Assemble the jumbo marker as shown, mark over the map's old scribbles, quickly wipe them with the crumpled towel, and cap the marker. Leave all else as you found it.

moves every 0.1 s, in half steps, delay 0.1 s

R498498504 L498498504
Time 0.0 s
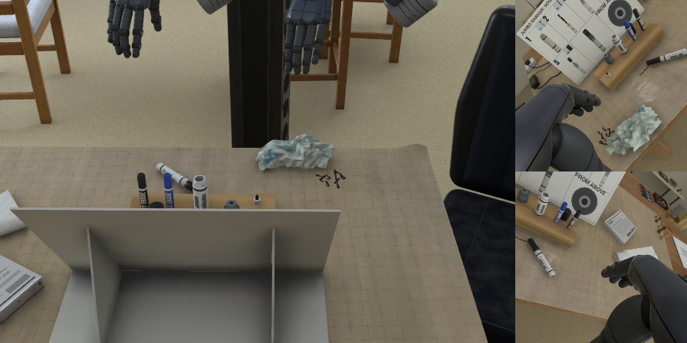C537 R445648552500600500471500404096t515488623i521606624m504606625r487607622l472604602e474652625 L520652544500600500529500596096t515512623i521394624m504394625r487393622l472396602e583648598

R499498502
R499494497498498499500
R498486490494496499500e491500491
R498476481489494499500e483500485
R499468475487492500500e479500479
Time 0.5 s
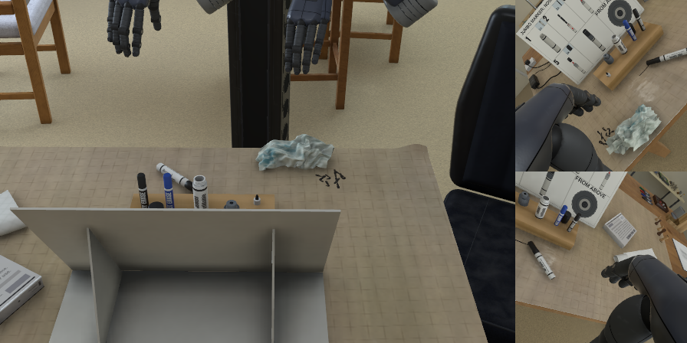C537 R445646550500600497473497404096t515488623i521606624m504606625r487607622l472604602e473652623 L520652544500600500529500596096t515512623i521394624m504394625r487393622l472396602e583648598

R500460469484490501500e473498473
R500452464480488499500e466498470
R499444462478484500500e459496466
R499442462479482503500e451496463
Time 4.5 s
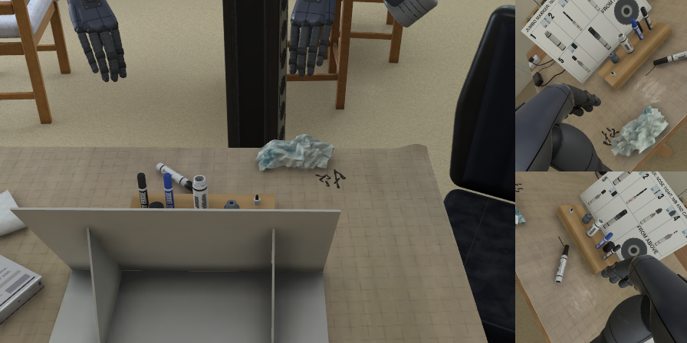C537 R429652535500600500550500414096t515488623i521606624m504606625r487607622l472604602e385641615 L522652540500600500526500597096t515512623i521394624m504394625r487393622l472396602e583648596

B549496538
B551495540
R502496505 B551495541
B549496540
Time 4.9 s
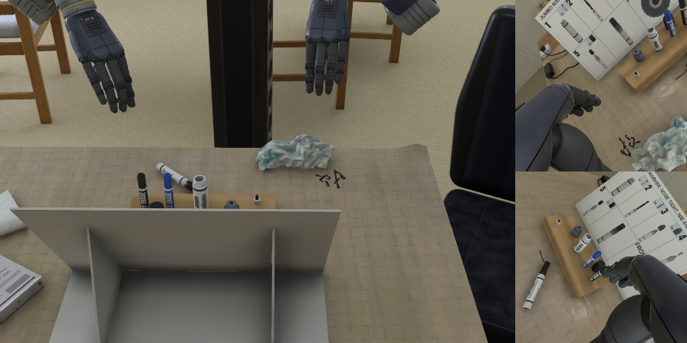C537 R438653504500600501561500421096t515488623i521606624m504606625r487607622l472604602e384641575 L529652521500600500513500599096t515512623i521394624m504394625r487393622l472396602e582648585

B546496536
B539496531
B531497525
B522498517
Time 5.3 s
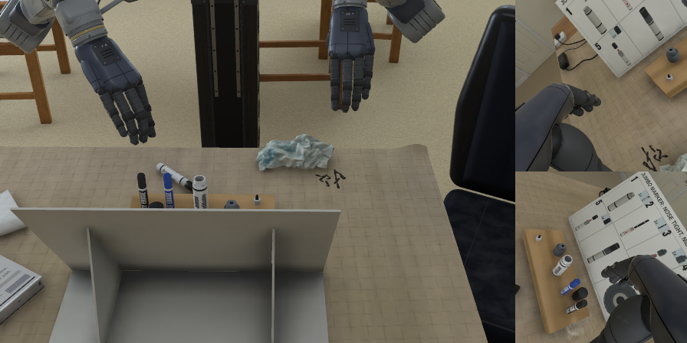C537 R447653484500600501568500427096t515488623i521606624m504606625r487607622l472604602e386641553 L537652509500600501504499600096t515512623i521394624m504394625r487393622l472396602e583648579

B512499509
hold
hold
hold
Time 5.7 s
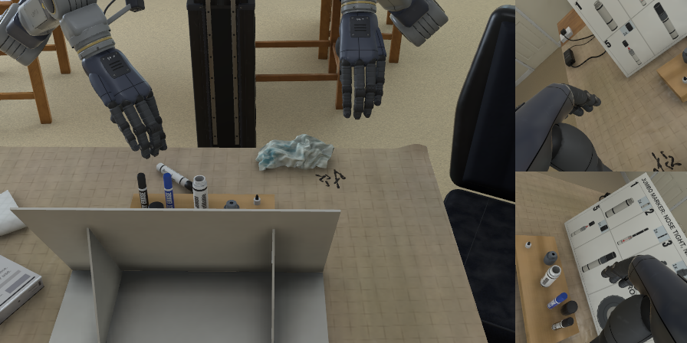C537 R451652477500600500571500429096t515488623i521606624m504606625r487607622l472604602e387641544 L540652506500600500500500600096t515512623i521394624m504394625r487393622l472396602e584648577

hold
hold
hold
hold
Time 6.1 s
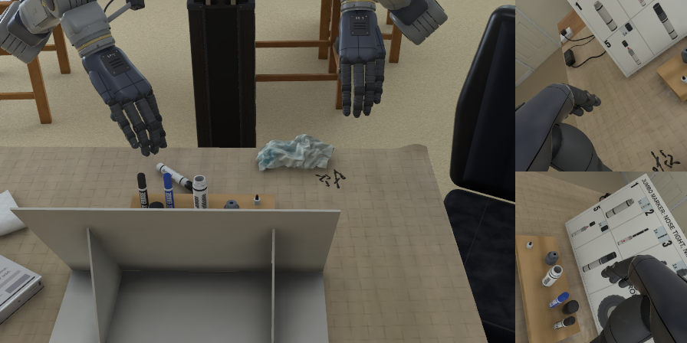C537 R451652477500600500571500429096t515488623i521606624m504606625r487607622l472604602e388641544 L540652506500600500500500600096t515512623i521394624m504394625r487393622l472396602e584648576

hold
hold
Ri499500500m500493500r500499500
Ri497500500m500467494r500480501l501492504
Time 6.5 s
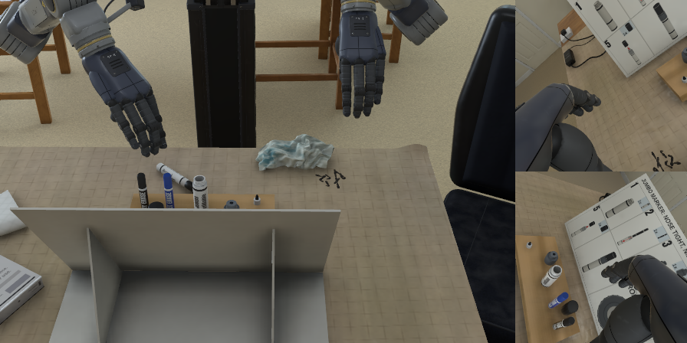C537 R451652477500600500571500429096t515488623i521606624m504606625r487607622l472604602e387641544 L540652506500600500500500600096t515512623i521394624m504394625r487393622l472396602e584648576

Ri495500500m501445473r501448487l503463506
Ri495500500m502450457r502438457l507439486
Rm502473461r502459447l506447460
Rl504474456
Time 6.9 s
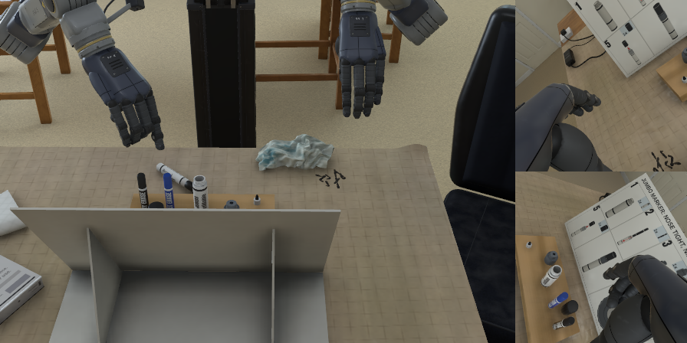C537 R451653477500600500571500429075t515488623i516605624m505551599r488553606l475564607e388641544 L540652505500600500500500600096t515512623i521394624m504394625r487393622l472396602e584648576

Rm500497492r501499488l500497474
Rm500499495r500500498l500500492
Rm500500496r500500498l501500498
Rr500500496l501500496 Li499500500m500505500r500501500
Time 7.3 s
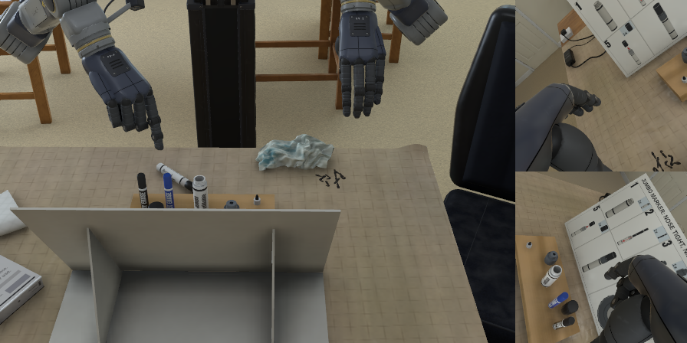C537 R451652477500600500571500429071t515488623i515605624m506543576r490540570l478538563e388641544 L540652506500600500500500600096t515512623i521394624m504394625r487393622l472396602e584648576

Rr500500498l500501497 Li497500500m500529496r500518501l500505503
Rr500500498l500500498 Li496500500m501553477r500547490l503533506
Rl500500499 Li495500500m502552460r502562461l507560489
Lm502530456r503543450l507557460
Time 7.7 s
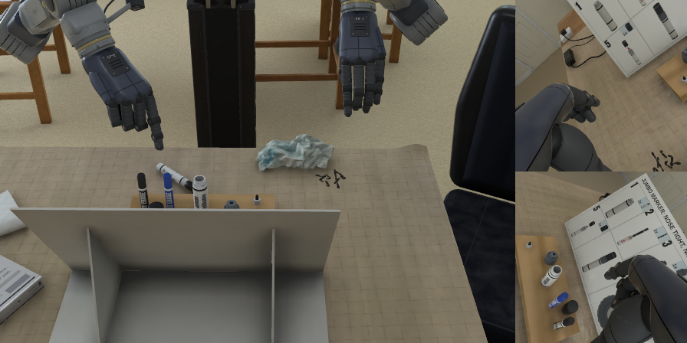C537 R451652477500600500571500429072t515488623i515605624m506543574r490540566l479539560e388641544 L540652506500600500500500600087t515512623i518394624m504426619r487416621l473407607e584648576

Lm501510472r502517458l502528455
Lm500501489r501502481
Lm500501497l500499489
Lr500500498l501500496
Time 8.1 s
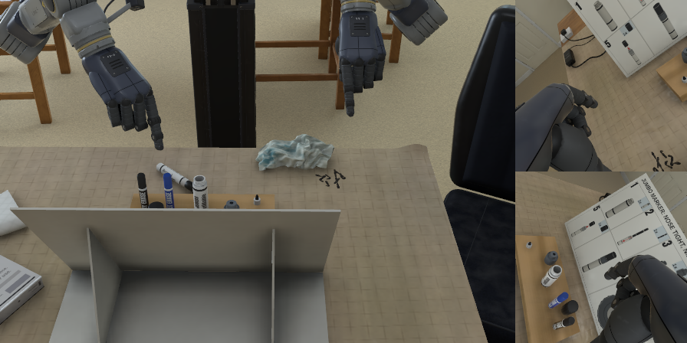C537 R451652477500600500571500429072t515488623i515605624m506543574r490540566l479539560e388641544 L540652506500600500500500600072t515512623i515395624m506456576r490460568l478461564e584648576

Rt500505502i500490502 L499500502t500495502i500510502
R499502502t500512502i500483502 L498500499500500504500t500488502i500517502r500500499
R499504502t500511501i500484501 L500502496501502512500t500489501i500516501
R499506502t500512500i500489500 L500506491501502521500t500488500i500511500
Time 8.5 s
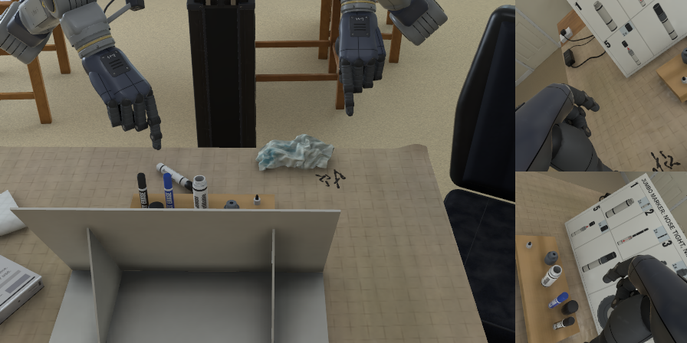C537 R451653477500600500571500429061t515493624i515595626m506543574r490540566l479539560e388641544 L539652505499600500500500600061t515507624i515405626m506457575r490460566l479461560e583648577

R499508502t500509500i500489500 L499508488501502525500t500490500i500511500
R499510502t500511500i500488500 L498510486502502528500t500489500i500512500
R499510502t500511500i500489500 L499510484503502530500t500489500i500511500
R499512502t500510500i500488500 L499512484502502532500t500490500i500505500
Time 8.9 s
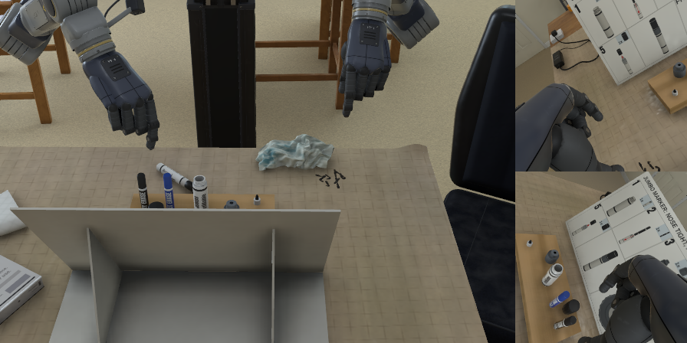C537 R451655477500600500571500429037t515509625i515578626m506543574r490540566l479539560e388642545 L538654502478598502503498600036t515491625i515423626m506457575r490460566l479461560e579654581

R497512501t500509500i500494500 L499512484502502532500t500491500i500504500
R497510501500502500500t500509500i500494500 L498512486500504531500t500499499i500506499l500500499
R499510502t500510500 L498512486500504531500t501488497i502517496m500500497r500500498l500500498
R499510502t500507499i501489498m500500499l500500499 L499512484502502532500t500499500i500501500m500499500r500500499l501500500e488510507
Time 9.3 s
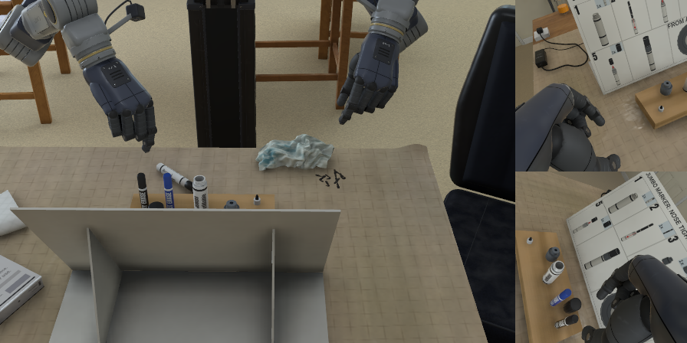C537 R450657477500600500570500429022t515519625i515570626m506543574r490540566l479539560e388643546 L537657498458591504505498600025t515482625i515428625m506457574r490460566l479461560e575657583

R499510502t500503500i500499500m500501500l501500500 L497514483503502530500t501489499i501507499m500500499r500500499l500500499
R499510502t500502500m500500501 L496514485503502530500t499502501i499491502m500500502r500500501l500500501
R498512504m500500501l500500501 L496512485502502532500m500500501
R496512503t500501500 L498514486502502532500
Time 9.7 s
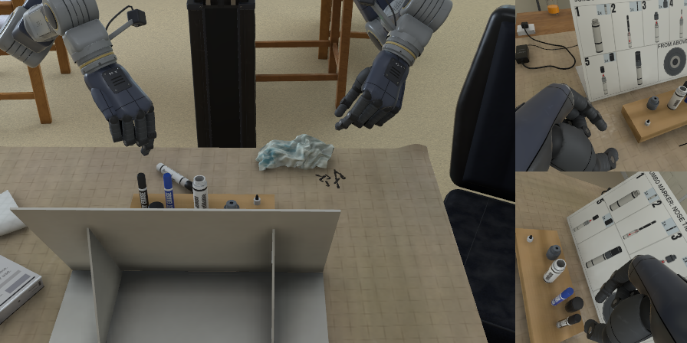C537 R451660477500600501570500429014t515526625i515566626m506544574r490540566l479539559e388645548 L536660494435576507508497600016t516476624i516432625m506457574r490460565l479461559e571660584

R497510501 L496514485501502530500
R499514502 L496514485501504530500
R499518502 L496514485502504532500
R499522502 L496514485502502532500
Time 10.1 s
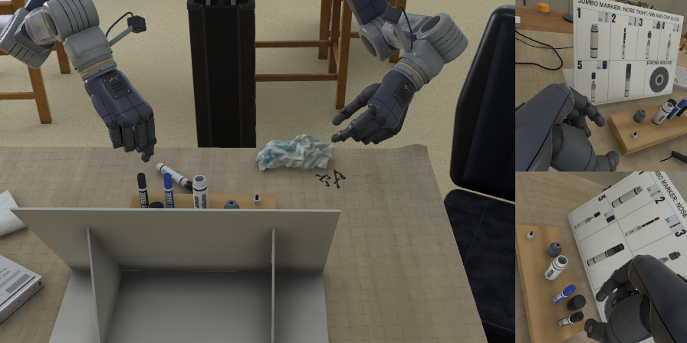C537 R450663477500600501570500429014t515526625i515567626m506544575r490540566l478539560e389646549 L535662491421561509511498599022t515479624i515428626m506456574r490460566l479461560e569661583

R499524502 L496514485503502530500
R498522504 L495514487502502528500
R499514502 L495512487501502525500
L495508491501500521500
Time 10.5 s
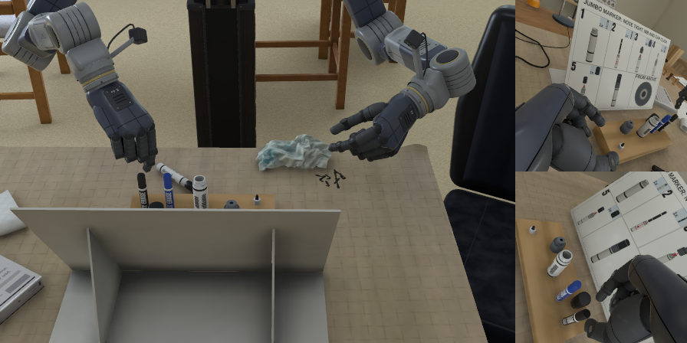C537 R450668477500600501570500429014t515526625i515567626m506544575r490540566l478539560e390649551 L534664487410541512513499599022t515479624i515428626m506456574r490460566l479461560e566662580

L496506494500500513500
hold
L499498502
L500498504500500500500
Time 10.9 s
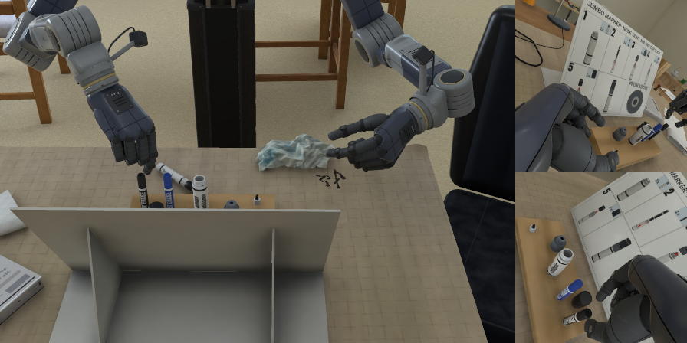C537 R450669477500600500570500429014t515526625i515567626m506544575r490540566l478539560e390649551 L533666485406531513514500599022t515479624i515428626m506456574r490460566l479461560e565663579

hold
R498500504 L499498502
R498506504
R498512504
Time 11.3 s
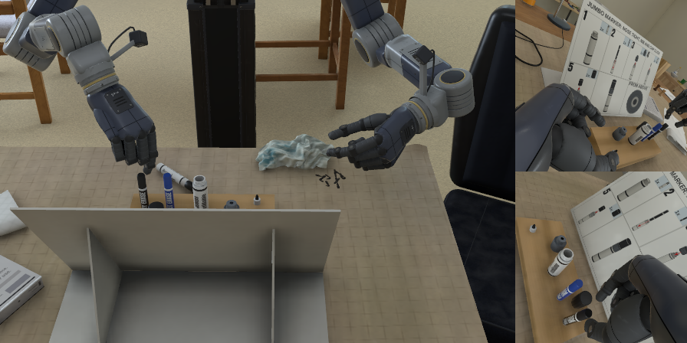C537 R450669477500600500570500429014t515526625i515567626m506544575r490540566l478539560e390649551 L533666485406531513514500599022t515479624i515428626m506456574r490460566l479461560e565663579

R499516502
R499520502
R499524502
R498522504t500502499i500498499
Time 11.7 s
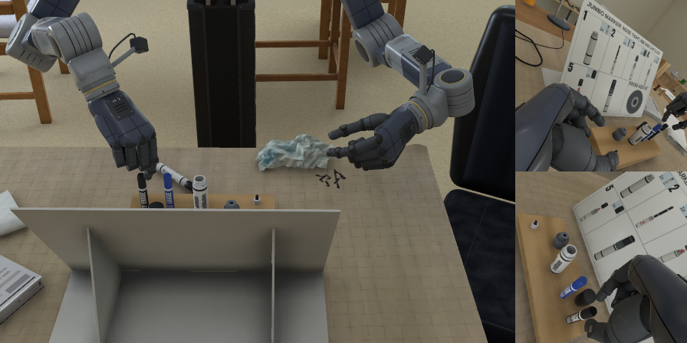C537 R450672477500600501570500429014t515526625i515567626m506544575r490540566l478539560e390651553 L533665485406531513514500599022t515479624i515428626m506456574r490460566l479461560e565663579

R498516504t500507498i500493498m500500498r500500499l501500499
R499512502t500501500i500499500m500500499r500500501l501500500e496500503
Rt500503500i500497500r500501500l500500499
Rt500506499i501494499m500500497r500501498l500500498
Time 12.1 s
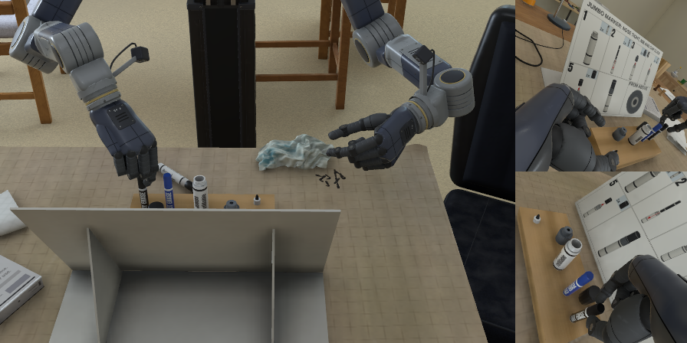C537 R450677477500600501570500429009t515530624i516563625m506543573r490540566l479539560e390652554 L533665485406531513514500599022t515479624i515428626m506456574r490460566l479461560e565663579

Rt500499500i500501500m500500501r500501500l500500501
Rt500502501i500498501r500500501l500500501
R501500503t500499500i499500500
Rt500506499i500494499m500500499r500500499l500500498
